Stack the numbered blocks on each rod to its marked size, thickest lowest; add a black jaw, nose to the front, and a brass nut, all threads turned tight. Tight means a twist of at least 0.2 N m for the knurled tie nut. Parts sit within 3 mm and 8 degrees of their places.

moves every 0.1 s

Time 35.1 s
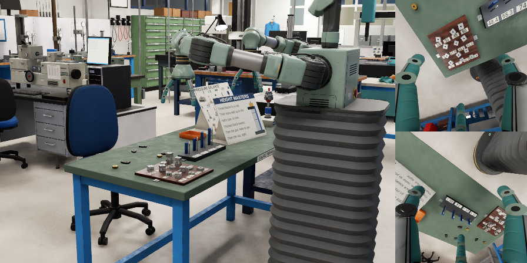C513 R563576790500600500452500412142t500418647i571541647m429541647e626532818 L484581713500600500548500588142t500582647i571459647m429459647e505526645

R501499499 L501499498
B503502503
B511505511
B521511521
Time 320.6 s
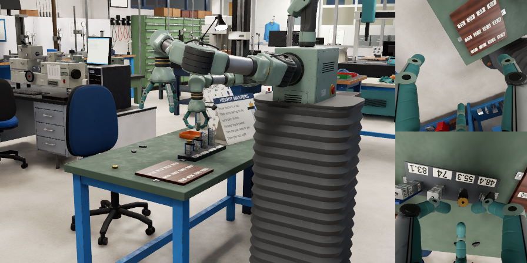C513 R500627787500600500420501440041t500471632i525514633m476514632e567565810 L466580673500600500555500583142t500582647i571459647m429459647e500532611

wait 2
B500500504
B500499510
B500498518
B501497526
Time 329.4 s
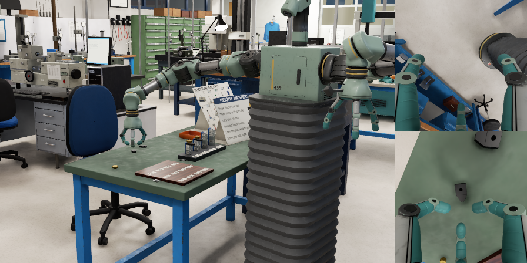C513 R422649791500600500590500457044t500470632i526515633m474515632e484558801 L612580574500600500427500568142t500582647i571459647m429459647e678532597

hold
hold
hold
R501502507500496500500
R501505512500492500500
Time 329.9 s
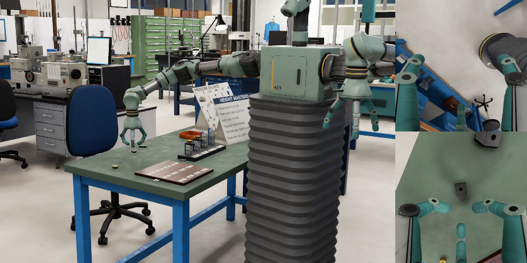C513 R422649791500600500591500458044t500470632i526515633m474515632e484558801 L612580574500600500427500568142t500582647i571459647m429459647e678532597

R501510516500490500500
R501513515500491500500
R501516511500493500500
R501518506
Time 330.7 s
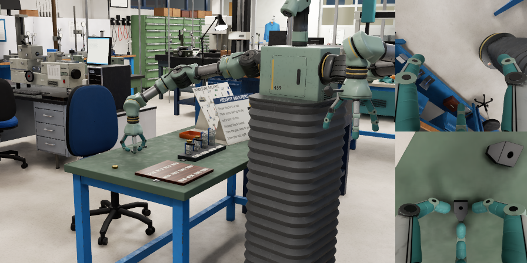C513 R422659797501600500595499469044t500470632i526515633m474515632e483564796 L612580574500600500427500568142t500582647i571459647m429459647e678532597

hold
Rt500505500i496498500m503498500
Rt500506500m504498500
Ri496498500
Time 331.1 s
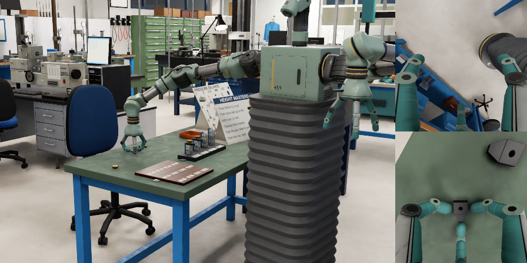C513 R422659797500600500595500469038t500474632i523514632m476514632e483564796 L612580574500600500427500568142t500582647i571459647m429459647e678532597

Rt500504500i496498500m504498500
Ri496497500m504498500
Rt500502500
Rt500503500i496498500m504498500
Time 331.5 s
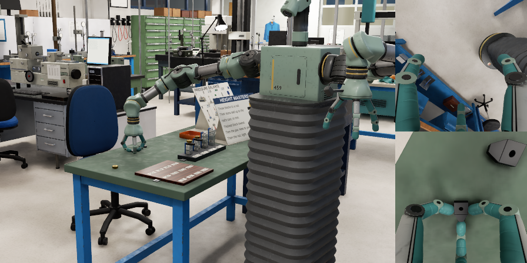C513 R422659797500600500595500469029t500478632i519511632m480511632e483564796 L612580574500600500427500568142t500582647i571459647m429459647e678532597

Ri500500501m504498500
Rt500499500m500500501
Rt500500499i497498498m502499498
Rt500502498i495497497m503498497
hold
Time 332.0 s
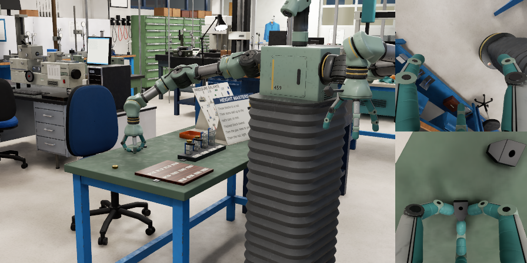C513 R422659797500600500595500469027t500478632i518511632m482511632e483564796 L612580574500600500427500568142t500582647i571459647m429459647e678532597

Rt500504499m503498499
Ri496497498
Ri496496498
hold
hold
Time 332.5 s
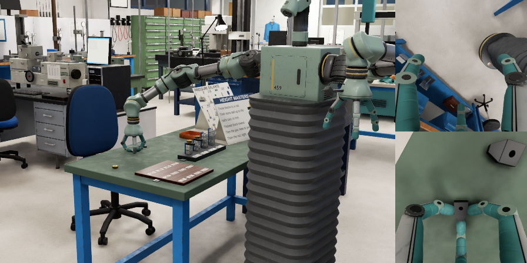C513 R422659797500600500595500469026t500478632i518511632m482510632e483564796 L612580574500600500427500568142t500582647i571459647m429459647e678532597

R501495501
R501491501
R501484501
R501477499
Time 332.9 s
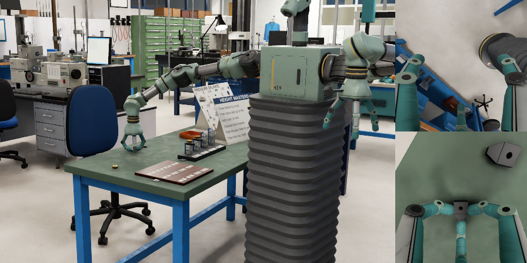C513 R422658797500600500595500469026t500478633i518511633m482510632e483563797 L612580574500600500427500568142t500582647i571459647m429459647e678532597

R502468497500499500500
R505462493500497500500
R510463483499491500500
R515467472499485500500
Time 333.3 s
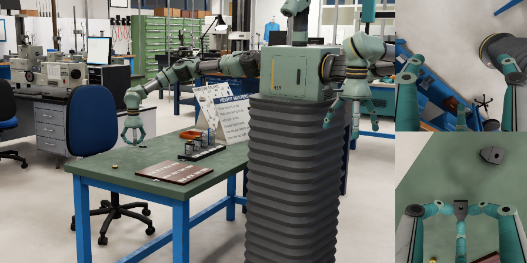C513 R423647795500600500596500472026t500478633i518511633m482510632e485555803 L612580574500600500427500568142t500582647i571459647m429459647e678532597

R521472458500478500500
R526476448500472500500
R529477441500469500500
R531478438500467500500
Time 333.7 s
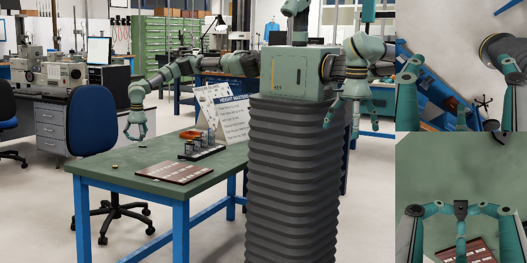C513 R430640780500600500600500499026t500478633i518511633m482510632e487550807 L612580574500600500427500568142t500582647i571459647m429459647e678532597

R531478437500467500500
R531478437500466500500t500504497i496495497
R531478437499466500500
R531478437499466500500
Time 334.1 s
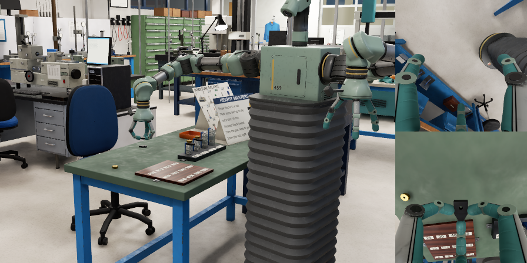C513 R439633759500600500593500536026t500478633i518511633m482510632e487550806 L612580574500600500427500568142t500582647i571459647m429459647e678532596

R531479438500467500500
R530479439500467500500
R527481444500470500500
R525482449500473499500e484504472
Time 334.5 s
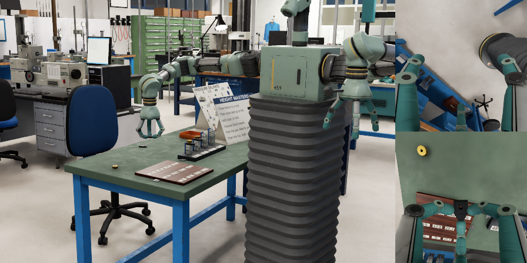C513 R447628742500600500577500564026t500478632i518510633m483510632e483552800 L612580574500600500427500568142t500582647i571459647m429459647e678532597

R521486457500477499500
R518490465500481500500
R513498476500486500500
R509503485t500503498i496495497m501499499
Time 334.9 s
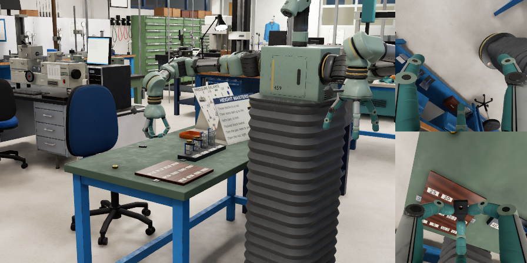C513 R454624727500600500557500582026t500478632i518510633m483510632e479553792 L612580574500600500427500568142t500582647i571459647m429459647e678532597

R505505493
R503503497499498500500
hold
R501499500
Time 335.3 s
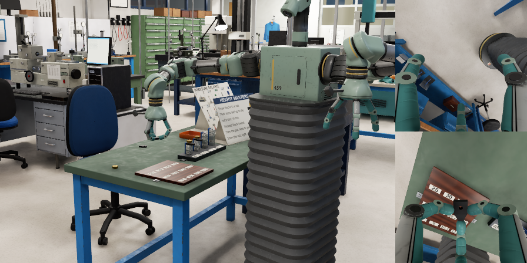C513 R455625725500600500554500584026t500477632i518510632m482510632e478553791 L612580574500600500427500568142t500582647i571459647m429459647e678532597

R500498501500500500500
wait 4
R501499501
hold
R501499502
hold
hold
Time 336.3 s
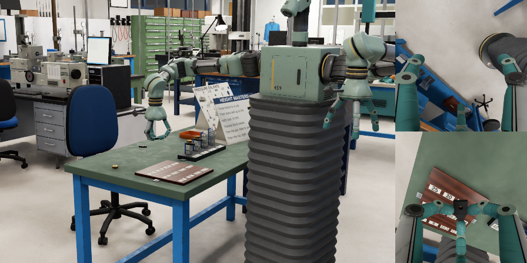C513 R455625725500600500554500584026t500477632i518510632m482510632e478553791 L612580574500600500427500568142t500582647i571459647m429459647e678532597

hold
Rt500504498m501499501
B495499493
B487499480
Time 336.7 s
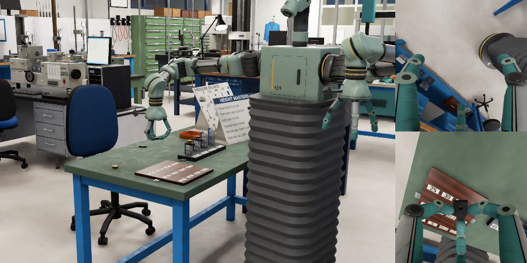C513 R456626728500600500555499583026t500478632i518510632m482510633e479553793 L610581574500600500428500569142t500582647i571459647m429459647e678532597

B477498465
B468498452
B461498441
R502498503 B456498433
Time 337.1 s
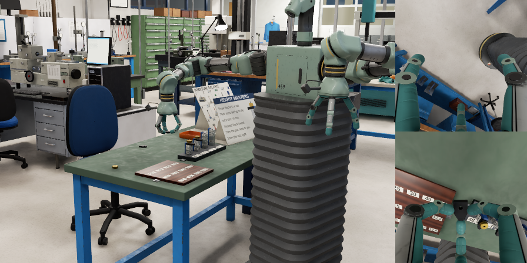C513 R468625763500600500567500574026t500478632i518510632m482510633e498553820 L598580587500600500439500579142t500582647i571459647m429459647e669532598

B453498428
B452498426
B454498428
B457498433
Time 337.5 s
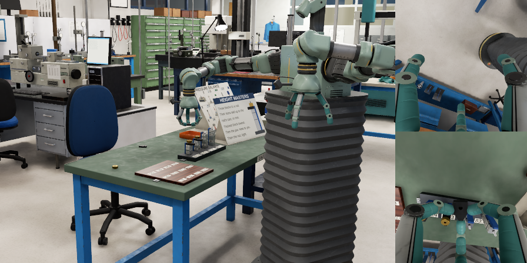C513 R493625807500600500582500558026t500478632i518510632m482510633e535553855 L582580608500600500457500590142t500582647i571459647m429459647e654532603

Rm501499498 B462498440
B468498451
B476499464
B486499478
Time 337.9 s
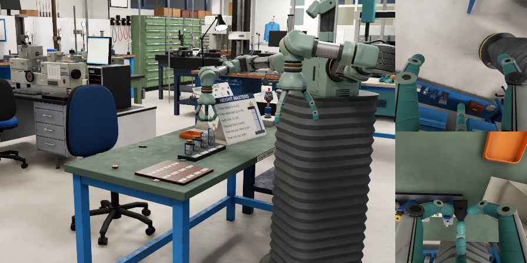C513 R514625831500600499589500546026t500478632i518510632m482510632e564554875 L576580622500600500470500595142t500582647i571459647m429459647e644532608

hold
hold
hold
hold
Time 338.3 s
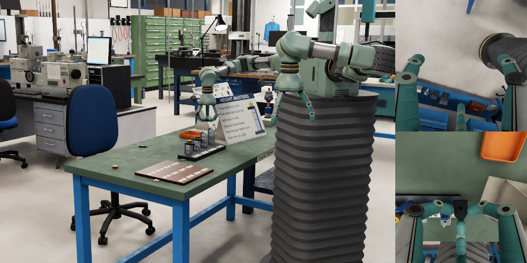C513 R514626831501600500589499546026t500478632i518510632m482510632e567554876 L574581621501600500470500596142t500582647i571459647m429459647e643532608

hold
R504491501 L505497502
R502485498
R500480491
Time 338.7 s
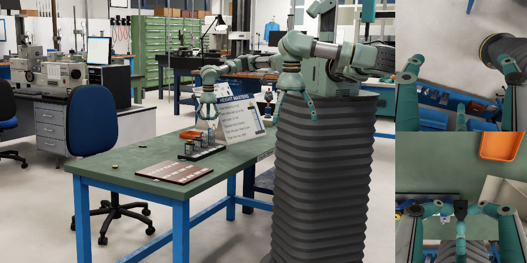C513 R515623831500600500589500546026t500478632i518510632m482510632e567553877 L575580622500600500470500595142t500582647i571459647m429459647e643532608

R499480484
R499486473
R499493463
R499499453
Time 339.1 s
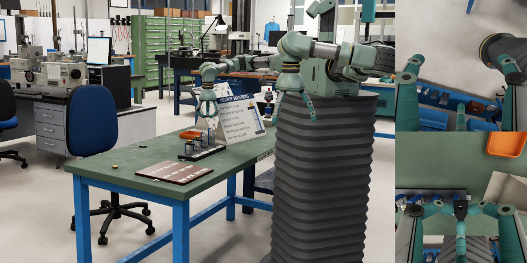C513 R514619822500600500589500546026t500478632i518510632m482510632e563553874 L575580622500600500470500596142t500582647i571459647m429459647e643532608

R499502447
R499504446 L501499500
R499505450
R499506458500499501500
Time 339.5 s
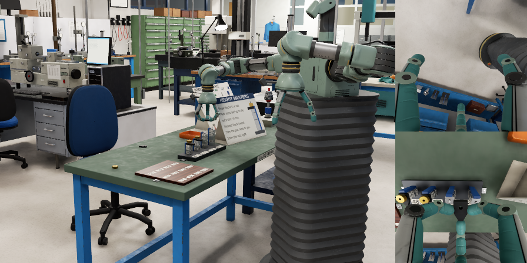C513 R513621805500600500589500546026t500478632i518510632m482510632e554556865 L575580622500600500470500595142t500582647i571459647m429459647e643532608

R500507466
R501508477
R501509486
R501507494
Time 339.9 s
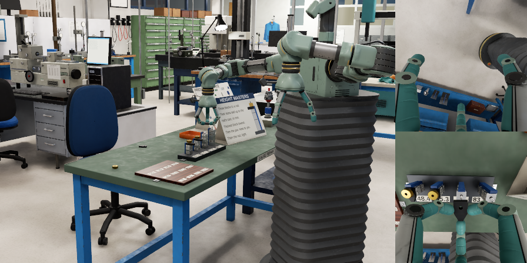C513 R513623798500600500588500547026t500478632i518510632m482510632e549559859 L575580621500600500470500596142t500582647i571459647m429459647e643532608

hold
hold
hold
hold
R503504502
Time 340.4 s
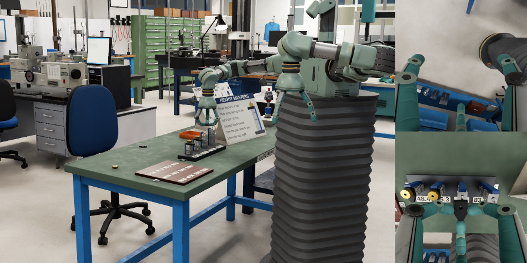C513 R513625797499600500588500547026t500478632i518510632m482510632e549559858 L575580622500600500470500595142t500582647i571459647m429459647e643532608

R505509504
R505512504
R504512503
R502508502
